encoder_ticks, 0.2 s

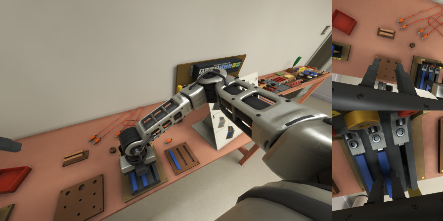R joints 86 17 -113 111 -103 69 -82, 323 -21 65, 0 0 -100, 0 -100 0, 14. L joints 125 69 -106 132 -90 84 -118, 387 250 312, 38 0 -92, 0 -100 0, 34. Torso joints 477. Base. Camera 117 -35 539, 70 -31 -64, -41 -91 0
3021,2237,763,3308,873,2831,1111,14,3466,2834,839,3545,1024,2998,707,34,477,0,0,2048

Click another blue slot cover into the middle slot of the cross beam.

3002,2232,749,3288,857,2817,1106,8,3464,2831,839,3539,1025,2997,704,34,476,0,0,2048
